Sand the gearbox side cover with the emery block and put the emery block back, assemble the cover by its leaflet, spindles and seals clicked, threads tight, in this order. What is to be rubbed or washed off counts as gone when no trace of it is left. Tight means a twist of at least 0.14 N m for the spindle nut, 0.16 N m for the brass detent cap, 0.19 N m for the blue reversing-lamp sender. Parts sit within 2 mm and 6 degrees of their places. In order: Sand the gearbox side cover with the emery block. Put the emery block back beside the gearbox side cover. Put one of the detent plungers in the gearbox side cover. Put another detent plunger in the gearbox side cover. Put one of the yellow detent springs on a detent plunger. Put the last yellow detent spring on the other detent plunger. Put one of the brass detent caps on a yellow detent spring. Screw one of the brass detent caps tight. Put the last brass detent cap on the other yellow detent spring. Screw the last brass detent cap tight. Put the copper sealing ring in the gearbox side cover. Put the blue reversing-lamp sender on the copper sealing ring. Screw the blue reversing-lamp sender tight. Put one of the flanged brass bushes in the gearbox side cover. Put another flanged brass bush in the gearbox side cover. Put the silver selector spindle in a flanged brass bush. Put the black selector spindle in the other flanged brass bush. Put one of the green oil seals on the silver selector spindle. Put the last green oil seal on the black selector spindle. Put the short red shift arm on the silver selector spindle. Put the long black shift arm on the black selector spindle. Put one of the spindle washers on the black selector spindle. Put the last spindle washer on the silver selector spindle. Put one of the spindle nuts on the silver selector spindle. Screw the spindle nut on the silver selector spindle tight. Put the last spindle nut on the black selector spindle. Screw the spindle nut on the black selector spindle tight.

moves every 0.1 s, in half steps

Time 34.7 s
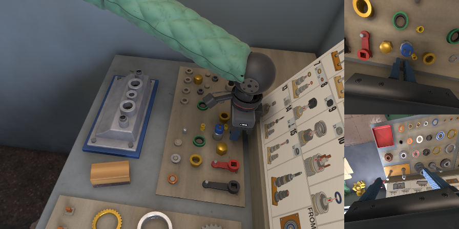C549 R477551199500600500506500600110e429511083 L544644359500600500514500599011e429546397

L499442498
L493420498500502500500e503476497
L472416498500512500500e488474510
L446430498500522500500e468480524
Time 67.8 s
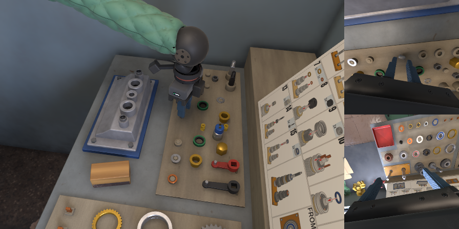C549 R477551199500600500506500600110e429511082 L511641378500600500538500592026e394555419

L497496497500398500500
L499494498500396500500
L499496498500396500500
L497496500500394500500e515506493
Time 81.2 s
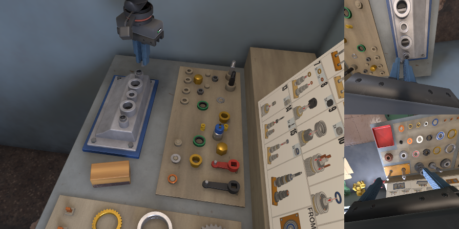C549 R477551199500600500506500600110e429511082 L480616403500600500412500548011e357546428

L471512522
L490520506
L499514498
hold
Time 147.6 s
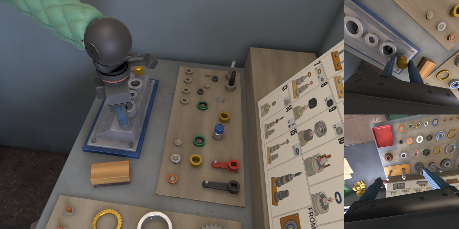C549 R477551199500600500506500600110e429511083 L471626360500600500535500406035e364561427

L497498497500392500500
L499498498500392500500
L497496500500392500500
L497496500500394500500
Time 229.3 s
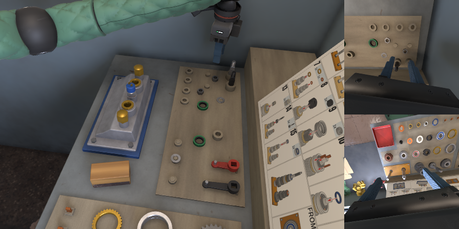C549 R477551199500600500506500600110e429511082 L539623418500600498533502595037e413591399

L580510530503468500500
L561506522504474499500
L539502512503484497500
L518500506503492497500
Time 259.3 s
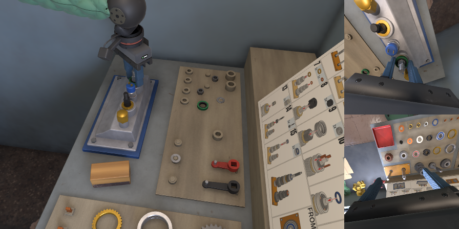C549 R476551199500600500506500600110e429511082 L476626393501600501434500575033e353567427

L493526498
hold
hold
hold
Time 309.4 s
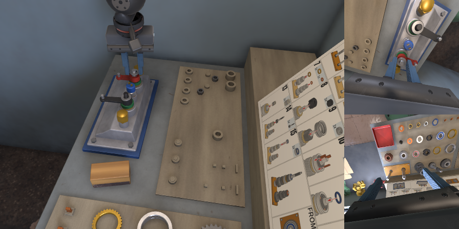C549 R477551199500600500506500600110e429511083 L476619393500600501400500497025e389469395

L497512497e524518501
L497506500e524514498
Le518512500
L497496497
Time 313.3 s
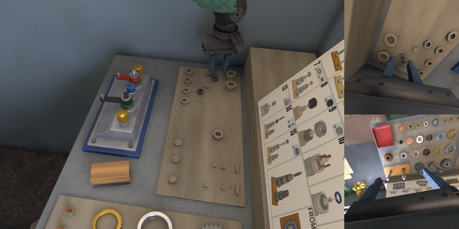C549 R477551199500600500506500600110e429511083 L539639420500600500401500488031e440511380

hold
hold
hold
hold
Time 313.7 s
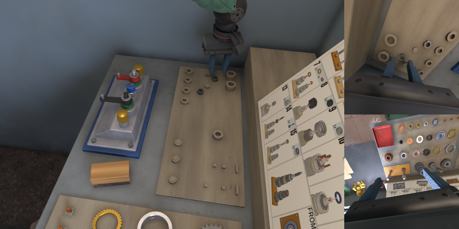C549 R477551199500600500506500600110e429511082 L539639420500600501401500488031e440511380

L496494498
hold
hold
hold
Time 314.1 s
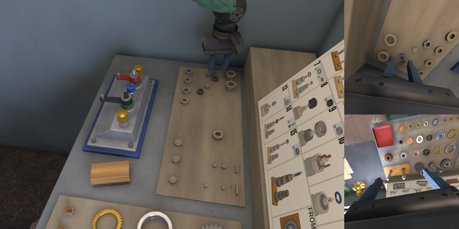C549 R477551199500600500506500600110e429511082 L538638420500600500401500488031e440510380

L495502497e536516462
Le541516455
hold
hold
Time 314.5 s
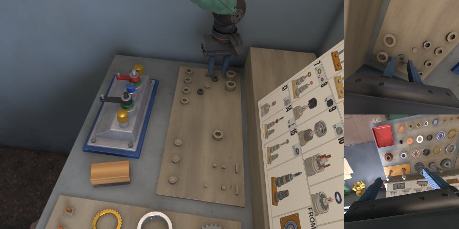C549 R477551199500600500506500600110e429511082 L538639419500600501401500488031e443509375

hold
hold
L497496500
L493494504500498500500 B500500499
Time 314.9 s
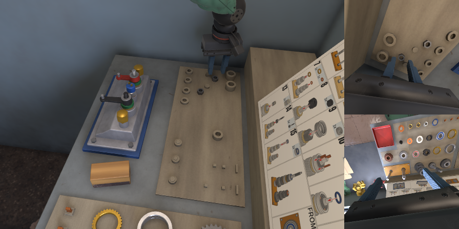C549 R477551199500600500506500600110e429511082 L538640420500600500401500488031e443509375

L483494514 B500500495
L474494525500496500500 B500500491
L466494534502494499500 B500500488
L459494542502494499500e491516518 B500500486
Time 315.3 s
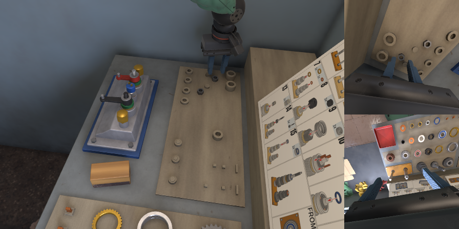C549 R476551194500600500509500600110e425511080 L538639420500600501401500487031e444508376

L453494550500494500500e490518522 B500500484
L450494555500492500500e485518526 B500500481
L445496559500492500500e480518530 B500500479
L442494559500492500500e480516530 B500500479
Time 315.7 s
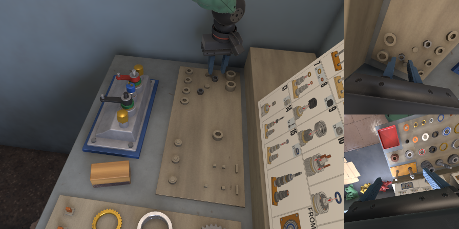C549 R473551185500600500515500599110e416511074 L538639420500600500401500487031e445507376

L438496563500490500500e479514531 B500500478
L442494562500492500500e479516531 B500500478
L442494562500492500500e480516530 B500500479
L448494554500492500500 B500500481
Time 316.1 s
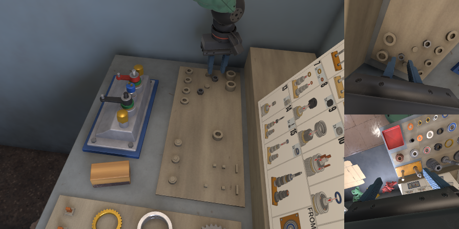C549 R470551177500600500520500598110e406511068 L538639420500600500401500487031e447505376

L453496550500494500500 B500500482
L459496542501494502500 B500500484
L466496534 B500500487
L478492524502498499500 B500500491
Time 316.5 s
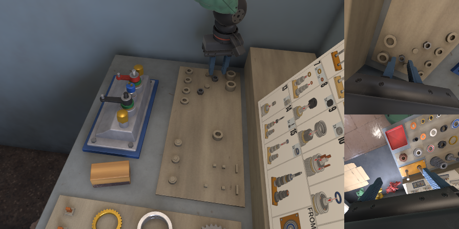C549 R467551169500600500525500597110e398511064 L539639419500600500401500488031e448505376

L483496517 B500500495
L491496505500498500500
hold
hold
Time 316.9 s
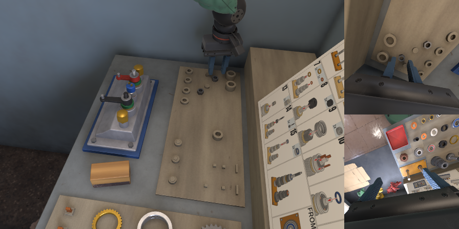C549 R466551168500600500526500597110e396511064 L538640419500600500401500487031e448505376

hold
hold
L496514498500498500500e509536505
L496534501500496500500e507554515
L495538504e506558516
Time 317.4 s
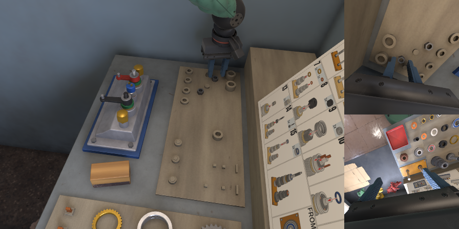C549 R466551168500600500526500597110e396511064 L538644419500600500401500486031e447508378

L498524501e506544508
L496510498
hold
hold
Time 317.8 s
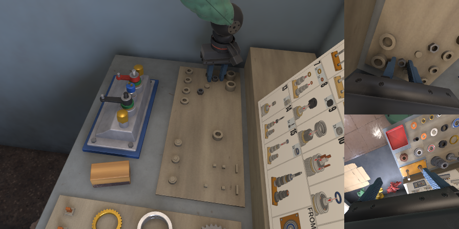C549 R467551169500600500526500597110e396511064 L538648420500600500401500486031e447512380

hold
hold
hold
L499496498
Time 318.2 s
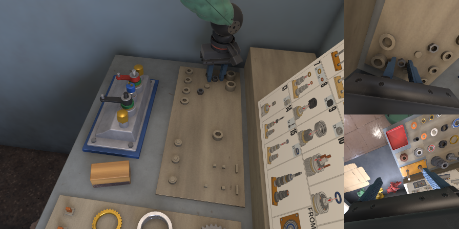C549 R467551168500600500526500597110e396511064 L538648420500600500401500486031e447512380

L500494497
hold
hold
hold
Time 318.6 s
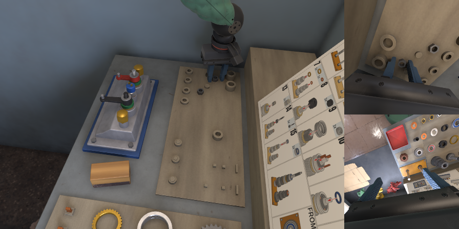C549 R466551168500600500526500597110e396511064 L539648420500600500401500486031e447512380

L497496500500500500469
hold
hold
hold
L496492498
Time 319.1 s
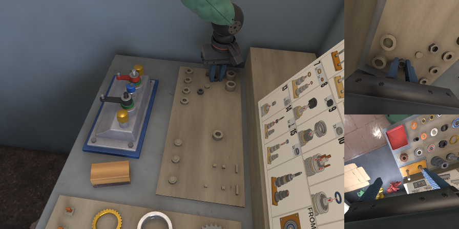C549 R467551168500600500526500597110e396511064 L539648420500600500401500486018e447512380

L496484498
L495470497502498499500e497504505
L479450491502494499500e478480514
L460434484500488500500e472454508
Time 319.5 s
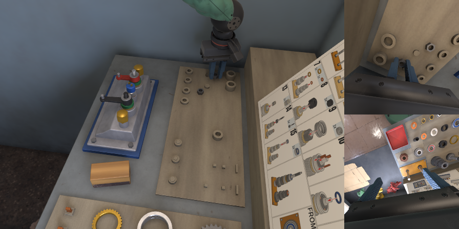C549 R467551169500600500526500597110e396511064 L537643419500600501401500483018e443508383

L442430471500480500500e472432498
L425440464500474500500e474424488
L413448461498472501500e473422481
L408452462500470503500e467428483
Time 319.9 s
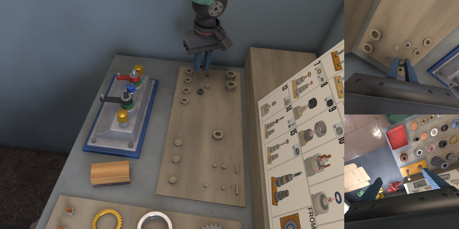C549 R466551168500600500526500597110e396511063 L522630412501600500406501466018e433488381

L408452462500468503500e449438501
L408452462498468501500e433448517
L408452462498470501500e427456522
L408450459500470503500e424460522
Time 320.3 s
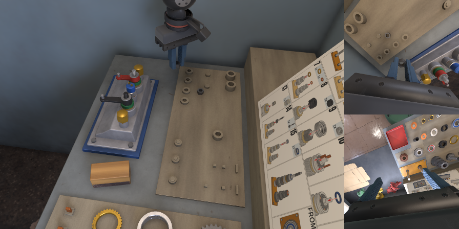C549 R466551169500600500526500597110e397511064 L503621404501600500416501445018e416473384

L410450458501468502500e430458509
L410450458500468500500e440452493
L411458460498470501500e447456490
L414466463500472503500e453462490
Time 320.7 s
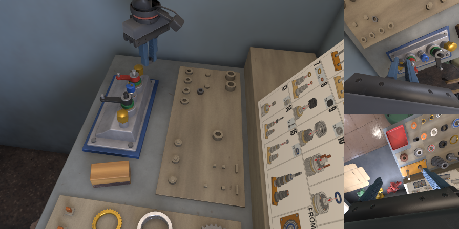C549 R466551168500600500526500597110e397512064 L484611396501600500431501427018e399461383

L441490476500480503500e472492508
L473514489e499516517
L492518496
L497508500500500500500
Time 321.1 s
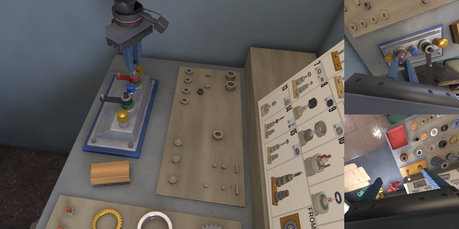C549 R466551169500600500526500597110e397511064 L476613393499600500438500422018e395460385

hold
L496492495
hold
hold
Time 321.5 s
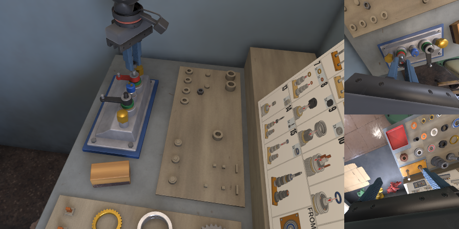C549 R466551168500600500526500597110e397512064 L476612392500600500438500422018e395459384

hold
hold
hold
hold
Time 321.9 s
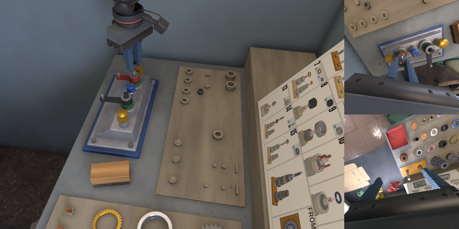C549 R467551169500600500526500597110e397511064 L476613393500600500438500422018e395460385

hold
hold
hold
hold
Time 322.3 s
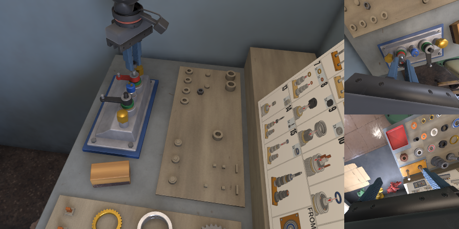C549 R466551168500600500526500597110e397511064 L476612392500600500438500422018e395459385

L497510500
L496524498
L496526498
L497518500
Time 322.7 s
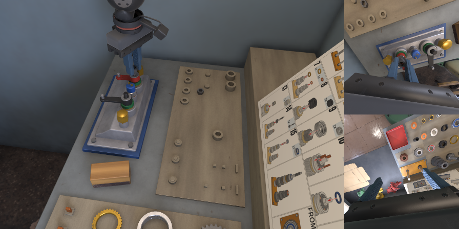C549 R467551168500600500526500597110e397511064 L476617392500600500438500421018e397462385

hold
L497500497
hold
hold
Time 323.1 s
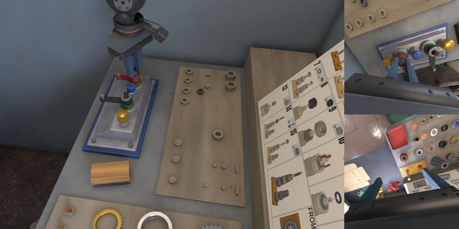C549 R466551168500600500526500597110e397511064 L476618393500600501438500421018e398462386

L499498498500542500500
L499498498500584500500e467544548
L497498500499602498500e461552556
L497498500499600498500
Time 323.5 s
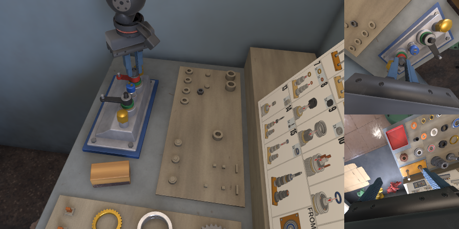C549 R466551169500600500526500597110e397511064 L476618393500600501408500460018e391468393

L497498497500602500500
L499498498500602500500e474552540
L499498498500602500500
L499498498500602500500
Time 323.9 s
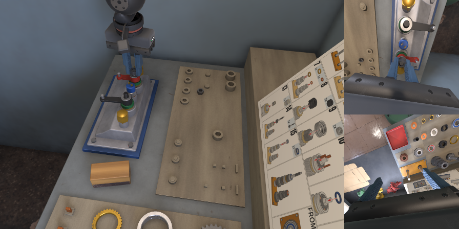C549 R466551168500600500526500597110e397512064 L476618393500600500406500535018e383477401

L499498498499602498500e483546533
L499498498499604498500
L500498497499602498500
L499496496500604500500
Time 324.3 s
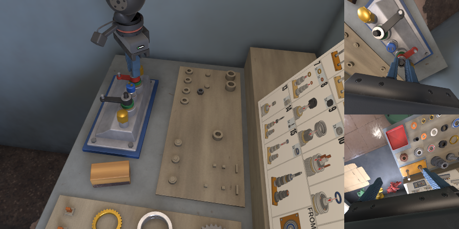C549 R466551168500600500526500597110e397512064 L476618393500600500448500585018e377484407

L499496496499602498500
L499496496499604498500e490536519
L499496496499600498500
L499496496499602498500
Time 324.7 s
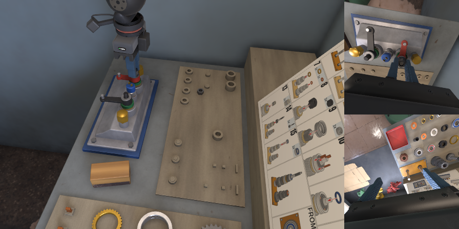C549 R466551169500600500526500597110e397512064 L476618393500600501522500597018e373490410

L499496496497600500500
L499496496497602500500
L499496496499602498500e502530512
L499496496499602498500
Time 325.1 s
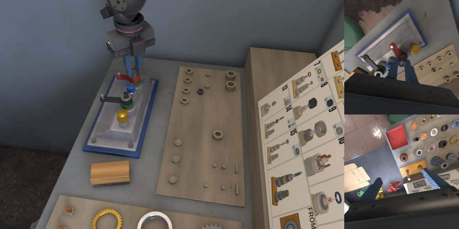C549 R466551169500600500526500597110e397512064 L476618393499600500583500555018e371494413

L499496496497602500500
L499496496497602500500
L499496496499602498500
L496496495499602498500
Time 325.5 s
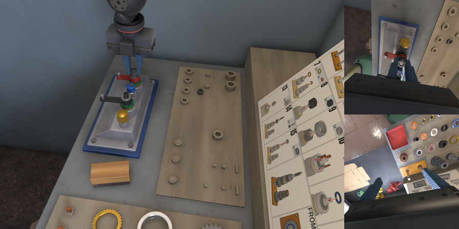C549 R467551168500600500526500597110e397512064 L476619393499600501599501483018e369498415

L496496495497604500500
L497496497497604500500
L497496497498600501500
L497496497500594500500
